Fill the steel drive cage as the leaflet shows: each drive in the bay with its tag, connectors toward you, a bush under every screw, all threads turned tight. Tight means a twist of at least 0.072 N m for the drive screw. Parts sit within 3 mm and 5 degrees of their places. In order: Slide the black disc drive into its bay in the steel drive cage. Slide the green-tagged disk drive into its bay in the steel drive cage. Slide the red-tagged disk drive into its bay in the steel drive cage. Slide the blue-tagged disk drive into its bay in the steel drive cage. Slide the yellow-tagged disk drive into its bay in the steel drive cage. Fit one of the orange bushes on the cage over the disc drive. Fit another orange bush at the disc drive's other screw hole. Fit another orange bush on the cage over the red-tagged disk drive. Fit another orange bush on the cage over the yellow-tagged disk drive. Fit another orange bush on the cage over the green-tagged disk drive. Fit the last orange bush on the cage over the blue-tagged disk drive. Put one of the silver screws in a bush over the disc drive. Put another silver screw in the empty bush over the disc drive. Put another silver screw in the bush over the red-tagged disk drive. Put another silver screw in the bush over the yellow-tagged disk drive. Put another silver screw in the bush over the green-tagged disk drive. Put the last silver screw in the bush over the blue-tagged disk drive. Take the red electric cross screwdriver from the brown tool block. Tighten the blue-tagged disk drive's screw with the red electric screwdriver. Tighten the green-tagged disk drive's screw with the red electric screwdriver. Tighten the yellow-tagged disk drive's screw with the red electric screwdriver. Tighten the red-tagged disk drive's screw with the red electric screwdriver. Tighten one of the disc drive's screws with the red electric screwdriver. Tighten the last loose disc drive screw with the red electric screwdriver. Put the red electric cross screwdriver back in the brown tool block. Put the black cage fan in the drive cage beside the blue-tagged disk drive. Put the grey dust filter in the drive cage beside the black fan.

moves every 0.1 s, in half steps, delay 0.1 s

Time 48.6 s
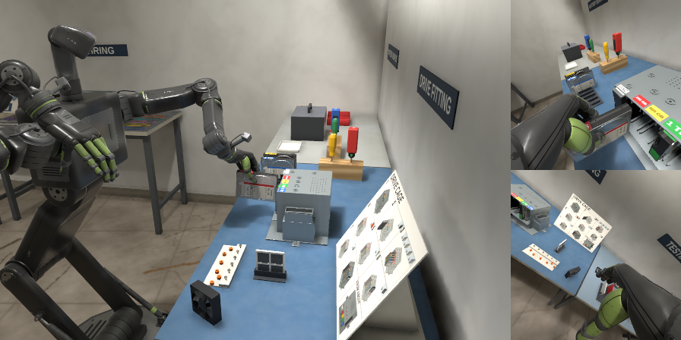C521 R407574445500600500597500478096t515488623i521606624m504606625r487607622l472604602e323562421 L496633570541591493468507406014t515468624i521438625m504439625r488441622l472441609e451564616

L506508500499500497500
L504506499
L506500500
L515498499
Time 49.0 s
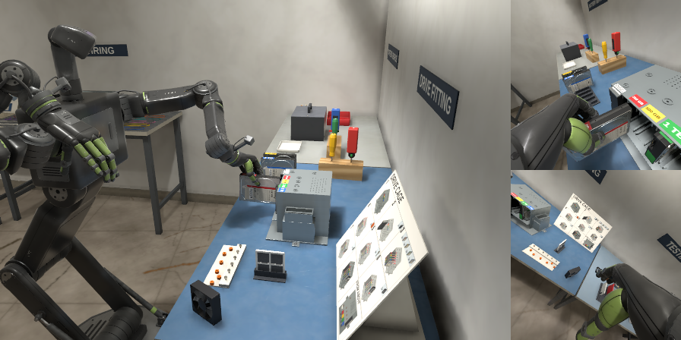C521 R407574445500600500598500478096t515488623i521606624m504606625r487607622l472604602e323562421 L499636569542591493468507406014t515468624i521438625m504439625r488441622l472441609e452566615

L520498497
L513498498
hold
hold
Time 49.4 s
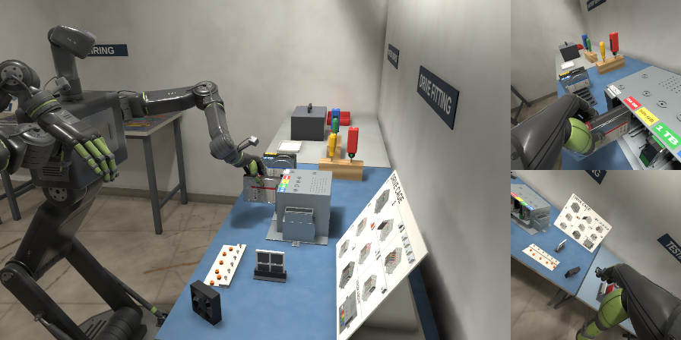C521 R407574445500600500597500478096t515488623i521606624m504606625r487607622l472604602e323562421 L502636568542591493468507406014t515468624i521438625m504439625r488441622l472441609e452566614

hold
L508498501t499471487r500506497
L518498498499500497500
L525500496
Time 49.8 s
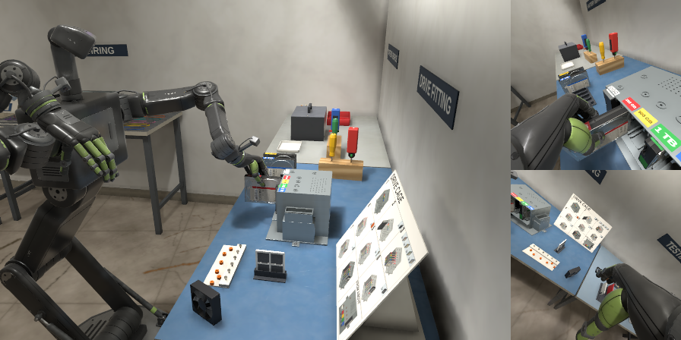C521 R406574445500600500598500478096t515488623i521606624m504606625r487607622l472604602e323562421 L504636568542590493468507406014t515468624i521438625m504439625r488441622l472441609e452566614

L527498495
L525498496
L520498497501500498500
L511498500
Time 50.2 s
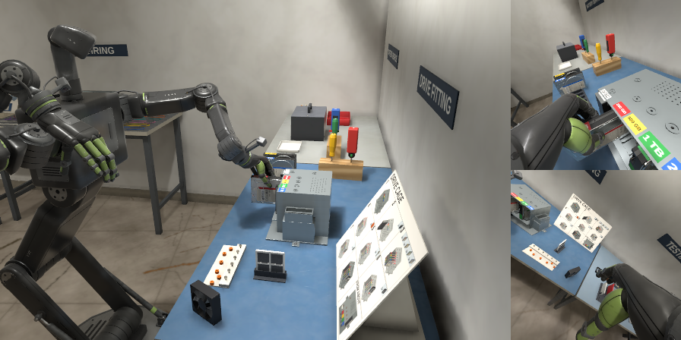C521 R407574445500600500597500478096t515488623i521606624m504606625r487607622l472604602e323562421 L510637567543590492468507406014t515468624i521438625m504439625r487441621l472441609e452568610

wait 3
Lt499485495i500509497m500504498r500503499
Lt499500500i500501500m500501500r500501500
Lt500502500i500498500m500498500r500498500l500498500
Lt500504500i500496500m500496500r500496500l500495500
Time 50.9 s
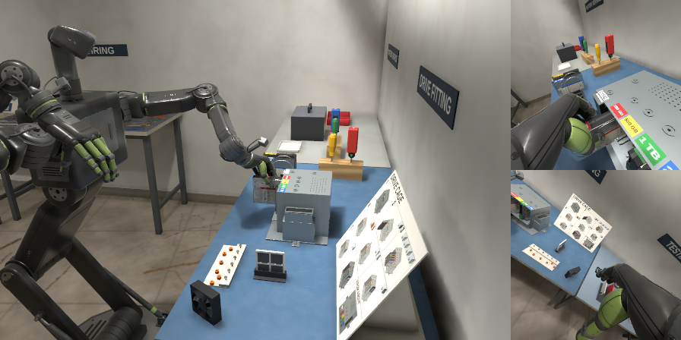C521 R407574445500600500598500478096t515488623i521606624m504606625r487607622l472604602e323562421 L510637567544590493468508406016t515469624i521437625m504439625r487441622l472441609e452568610

Lt500508500i500491500m500491500r500488500l500487500
Li500491500m500492500
Lt500504500i500497500l500491500
hold
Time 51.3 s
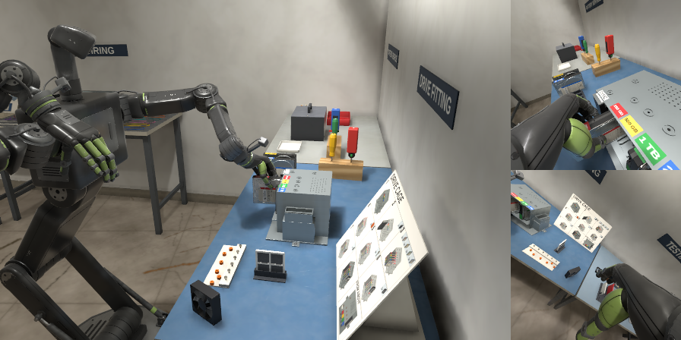C521 R407574445500600500597500478096t515488623i521606624m504606625r487607622l472604602e323562421 L510637567544590493468508406031t515476624i521429625m504431625r487431622l472430610e452568610

L490498505498498499500
L474498508497496501500
L454498511496494501500
L435498517494492500500e495488526
